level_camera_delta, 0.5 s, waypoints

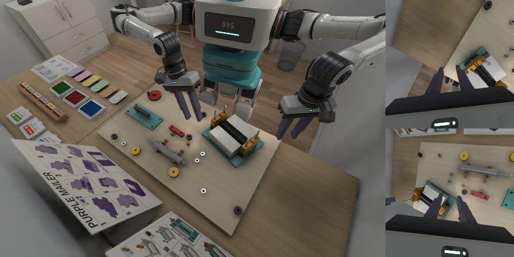R -24 505 423, 25 92 -29, -80 37 48, 45. L 293 515 337, 0 100 0, -100 0 -5, 40. Base. Camera 681, -4 81 59, 100 5 0

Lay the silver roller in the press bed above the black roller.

R455526473524569485500 L500500500 B500500500
